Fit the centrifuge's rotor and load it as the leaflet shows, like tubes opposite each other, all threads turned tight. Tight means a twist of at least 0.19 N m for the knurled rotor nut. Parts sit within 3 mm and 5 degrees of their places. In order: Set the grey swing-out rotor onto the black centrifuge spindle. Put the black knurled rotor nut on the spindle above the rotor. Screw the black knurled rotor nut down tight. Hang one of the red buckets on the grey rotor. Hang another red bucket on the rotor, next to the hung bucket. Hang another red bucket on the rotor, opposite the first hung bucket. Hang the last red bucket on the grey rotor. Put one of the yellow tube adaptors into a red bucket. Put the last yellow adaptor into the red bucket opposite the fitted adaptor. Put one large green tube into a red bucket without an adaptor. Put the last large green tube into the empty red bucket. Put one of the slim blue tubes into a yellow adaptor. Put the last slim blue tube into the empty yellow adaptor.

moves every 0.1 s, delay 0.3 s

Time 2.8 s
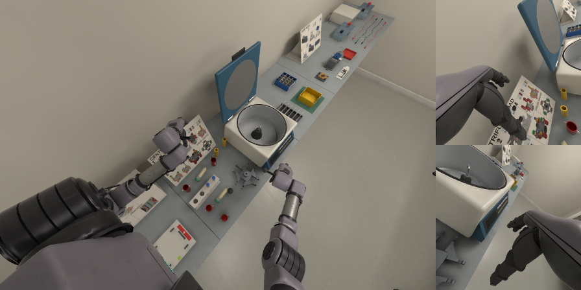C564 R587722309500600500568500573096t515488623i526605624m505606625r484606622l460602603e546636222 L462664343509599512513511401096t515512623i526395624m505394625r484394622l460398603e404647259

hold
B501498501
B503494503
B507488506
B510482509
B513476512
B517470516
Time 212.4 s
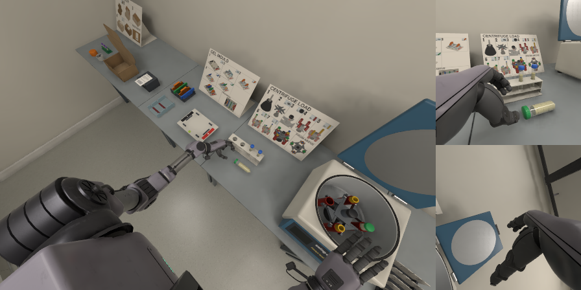C564 R601632234590524536500417556096t515488623i526605624m505606625r484606622l460602603e516638131 L519709341562575477439528426046t515484624i523423625m505422625r489460566l473462559e432649273

L516522492
L516523491
L516523491t500498500i500501500m500502500
L513519493t500497500m500501500
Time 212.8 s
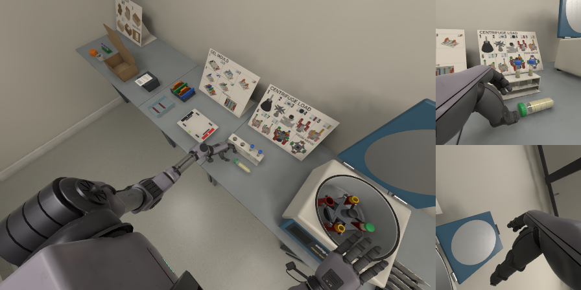C564 R601632234590524536500417556096t515488623i526605624m505606625r484606622l460602603e516638131 L524717338562575477438528426046t515484624i523423625m505422625r489460566l473462559e439650274

L510515495500501501500t501490499i500504500m500504499r500500499l500500499
Lt500499500i500501500m500501500r500500501l500501500
L501502500r500500501
hold
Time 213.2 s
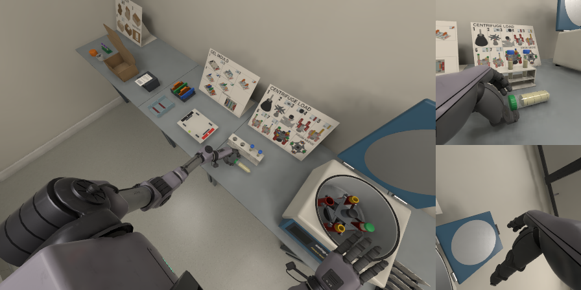C564 R601632234590524536500417556096t515488623i526605624m505606625r484606622l460602603e516638131 L530725335562575476438528426041t515480624i523424625m505424625r489460565l473462559e447649277

Lt499501500i500501500m500501500
Lt499497500i500504500m500505500
hold
Li500504500m500505500
Lt499498500i500504500m500505500
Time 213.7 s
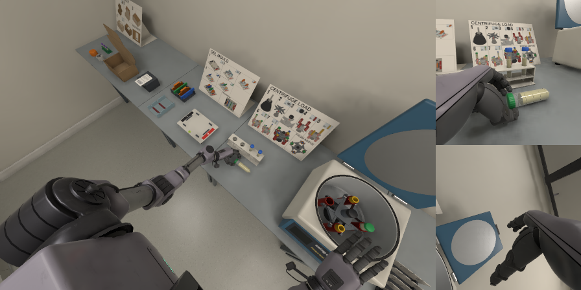C564 R601632234590524536500417556096t515488623i526605624m505606625r484606622l460602603e516638131 L530726335561575476438527427038t516478624i523425625m505425625r489460566l473463559e447649277

Lm500505500
Lt499502500i500504500m500499500
Lt500495499i500502500m500503499r500500499
Lt501487497i500504499m500506497r500500497l500500498
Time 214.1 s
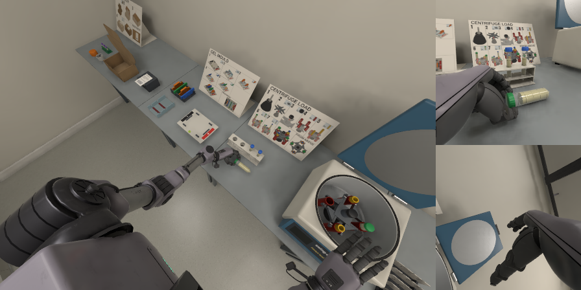C564 R601632234590524536500417556096t515488623i526605624m505606625r484606622l460602603e516638131 L530726335561576476438527427031t515477624i522431625m505431626r489460566l473463559e447649277

Lt501480495i499507498m500510497
Lt501485496i500506498m500507497r500500497l500500497
Lt501488498m500507498r500500497
Lr500500497l500500498
Lr500500497l500500498
Li500506499r500499497l500500498
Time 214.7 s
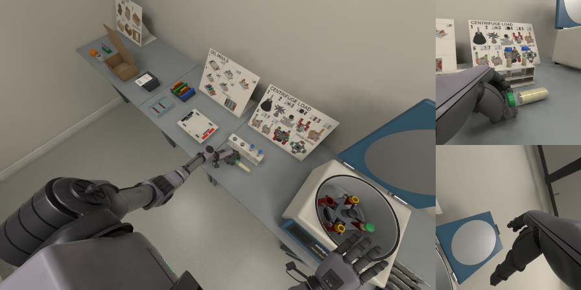C564 R601632234590524536500417556096t515488623i526605624m505606625r484606622l460602603e516638131 L530726335561576476438527427027t515474624i522431625m505432625r489460563l473463557e447649277

L500499500
L500492500r500499498l500499498
L500483500501500500500
L501471502502502503500m500506498r500499498l500499498
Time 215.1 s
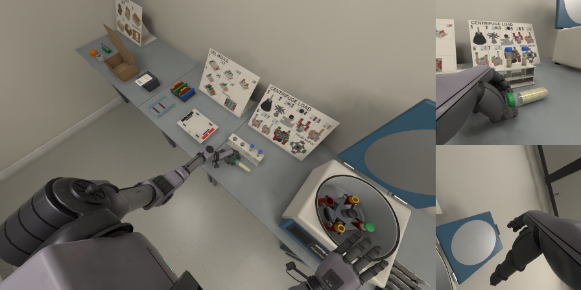C564 R601632234590524536500417556096t515488623i526605624m505606625r484606622l460602603e516638131 L530726335561576476438527427028t516475624i522431625m505432625r488459559l473463554e447649277

L502462506504504506500
L503453511506506508500t501486496r500499499l500499499
L502452512508508510500t501484496i499507499m500507498r500499499
L502450513509510512500t501482495i499508498m500508497l500499499
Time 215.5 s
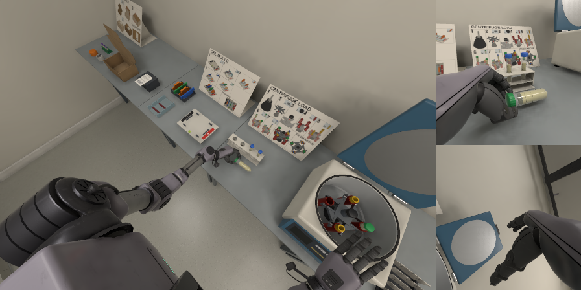C564 R601632234590524536500417556096t515488623i526605624m505606625r484606622l460602603e516638131 L530717336558578477435527429028t516475624i522431625m505432625r488458557l473462552e444650271

L503451513510510512500t501482495i499509498m500509497l500499499
L503451514510510511500
L502452513510510510500l500499500
L502452512511510509500
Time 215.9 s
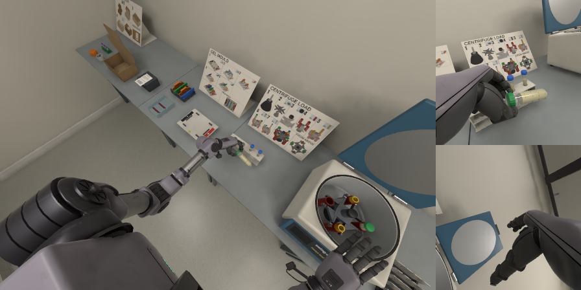C564 R601632234590524536500417556096t515488623i526605624m505606625r484606622l460602603e516638131 L530696341542589480423523441027t515474624i522431625m505432625r488457555l472461551e446650271

L502452512512510508500
L503452512512510508500
L502454511512510508500
L502455511512510507500
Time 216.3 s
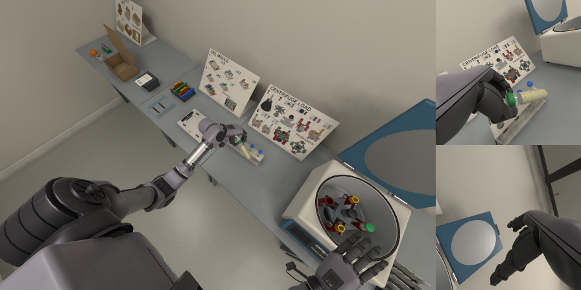C564 R601632234590524536500417556096t515488623i526605624m505606625r484606622l460602603e516638131 L530675347526596491412520456027t515474624i522431625m505432625r488457555l472460551e452648278

L501458510511510506500
L501466508509508505500
L501475506507505503500
L501488503503503501500
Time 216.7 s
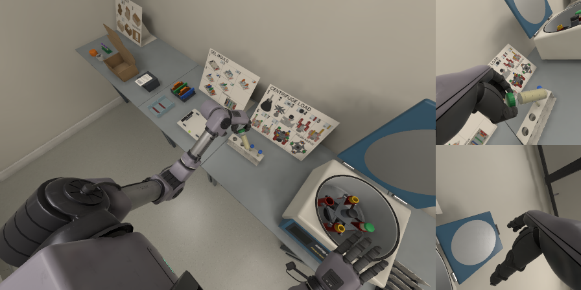C564 R601632234590524536500417556096t515488623i526605624m505606625r484606622l460602603e516638131 L531656352515599506405516473027t515474624i522431625m505432625r488457555l472460551e460644285

L500496501
hold
hold
B500499499
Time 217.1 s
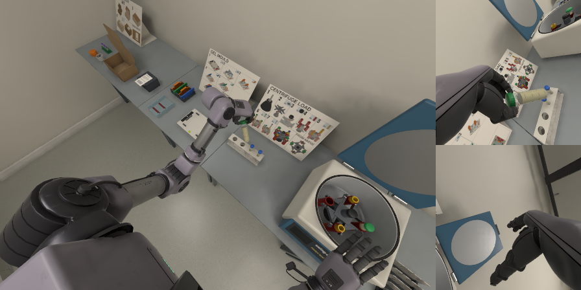C564 R601632234590524536500417556096t515488623i526605624m505606625r484606622l460602603e516638131 L531647355512598513403514481027t515474624i522431625m505432625r488457555l472460551e463642288

B500494492
B499484480
B497472465
B496461452
Lt501488497i500506499m500506499 B494452440
